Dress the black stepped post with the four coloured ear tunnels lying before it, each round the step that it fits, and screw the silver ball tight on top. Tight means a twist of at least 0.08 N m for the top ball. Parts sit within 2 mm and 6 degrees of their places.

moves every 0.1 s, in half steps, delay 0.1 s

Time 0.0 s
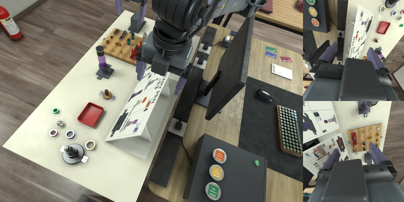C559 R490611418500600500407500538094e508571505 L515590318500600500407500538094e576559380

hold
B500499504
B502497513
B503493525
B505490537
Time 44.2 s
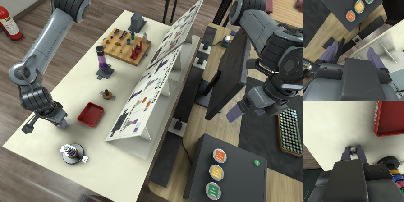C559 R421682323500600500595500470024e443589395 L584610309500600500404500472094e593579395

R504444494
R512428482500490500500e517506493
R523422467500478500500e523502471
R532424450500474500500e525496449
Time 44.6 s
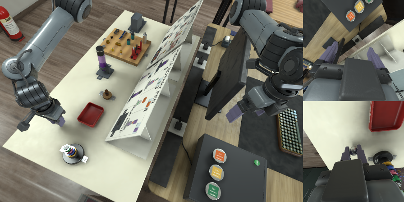C559 R424669320500600500597500475024e446590394 L584610309500600500404500472094e593579395

R535428443502474499500e535492436
R540436439502472499500e548492433
R545446434502472499500e540486434
R547466429500474500500e515476440
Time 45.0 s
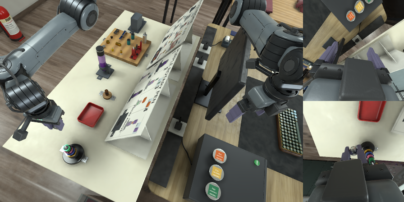C559 R432655307500600500600500495024e454588380 L584610308500600500404500472094e594579395

R545484425500474500500e496468448
R539498441500474500500
R528504458498476501500
R513506480498484501500
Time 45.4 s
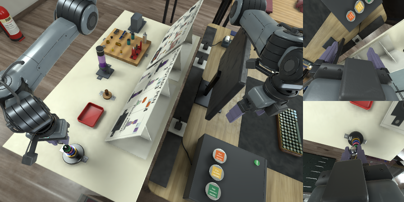C559 R442652292500600500599500517024e453581371 L584610308500600500404500472094e593579395

hold
R500500500499500498500
hold
hold
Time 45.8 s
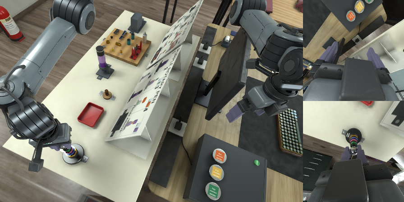C559 R442652292500600500598500519024e452581370 L584610309500600500404500472094e593579395

hold
hold
R500504500
R500508500
R501510502
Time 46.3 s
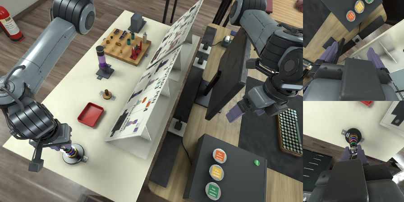C559 R442653291500600500598500519024e452581370 L584610309500600500404500472094e593579395

R500510500
R500512500
R500510500
hold
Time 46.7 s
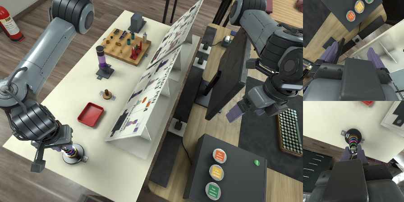C559 R442655291500600500598500519024e452581370 L584610309500600500404500472094e593579395

hold
R500504500500542500500
R500504500500586500500
R502504499500602500500e536528520
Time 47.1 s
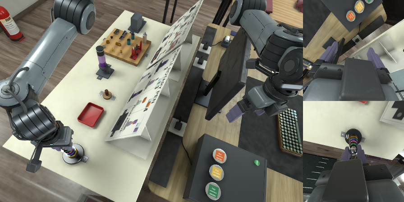C559 R442655291500600500599500488024e454583372 L584610309500600500404500472094e594579395

R502504499500602500500
R502504499500604500500
R500504500500604500500
R500504500500602500500
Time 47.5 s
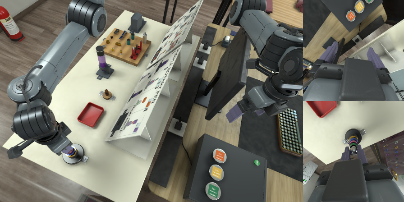C559 R442655291500600500562500422024e461587375 L584610309500600500404500472094e593579395

R500504500500602500500
R500504500500604500500
R500502500500604500500
R500502500500602500500
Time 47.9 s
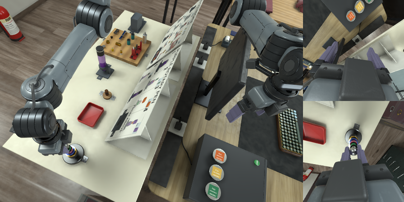C559 R442655291500600500489500401024e465589377 L584610309500600500404500472094e593579395

R500502500499602498500
R500502500499602498500
R500502500500604500500
R500502500500604500500
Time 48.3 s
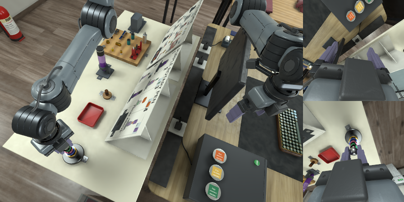C559 R442655291500600500417500445024e468590377 L584610308500600500404500472094e593579395

R500502500500602500500
R500502500500602500500
R500502500500602500500e516490481
R500502500500600500500
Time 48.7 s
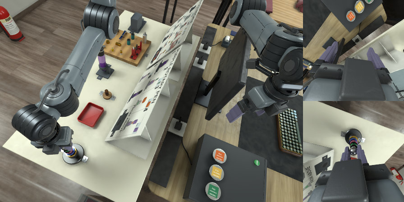C559 R442655291500600500400500510024e471589375 L584610309500600500404500472094e593579395

R500502500500602500500
R500502500500602500500
R500502500500602500500
R500502500500602500500
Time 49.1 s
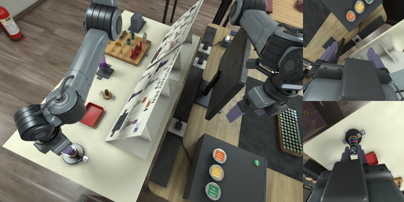C559 R442655291500600500436500577024e474586369 L584610309500600500404500472094e593579395

R500502500500602500500
R500502500498602501500
R500502500500600500500
R500502500500600500500
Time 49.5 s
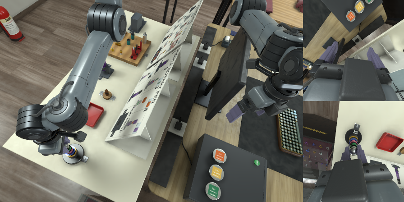C559 R442655291500600500508500600024e477580362 L584610309500600500404500472094e593579395

R500502500500594500500
R500502500500558500500
R500502500500520500500
hold
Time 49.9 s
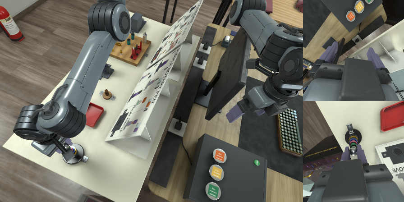C559 R442655291500600501551500586024e480577358 L584610308500600500404500472094e593579395

hold
R500502500500498500510
hold
hold
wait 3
